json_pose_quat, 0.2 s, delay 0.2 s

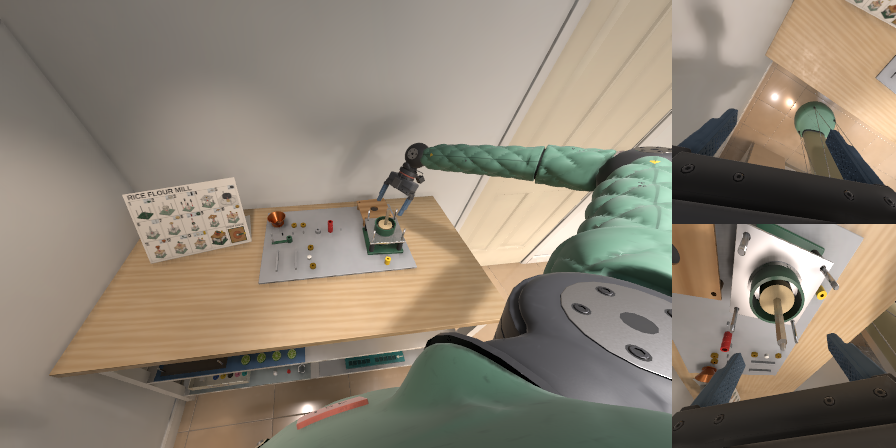R 654 -534 231, -9 46 -88, -98 -19 0, 102. L 589 555 633, 0 0 -100, 0 -100 0, 110. Base. Head -26 45. Camera 133 -36 810, 63 -31 -71, -44 -90 0
{"right": {"position": [0.654, -0.534, 0.231], "rotation": [0.154, -0.748, 0.618, 0.186], "gripper": 0.102}, "left": {"position": [0.589, 0.555, 0.633], "rotation": [0.000, -1.000, 0.000, 0.001], "gripper": 0.110}, "base": [0.000, 0.000, 0.000], "head": [-0.457, 0.779]}

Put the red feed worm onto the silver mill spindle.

{"right": {"position": [0.695, -0.487, 0.239], "rotation": [0.117, -0.758, 0.626, 0.141], "gripper": 0.062}, "left": {"position": [0.588, 0.555, 0.633]}}
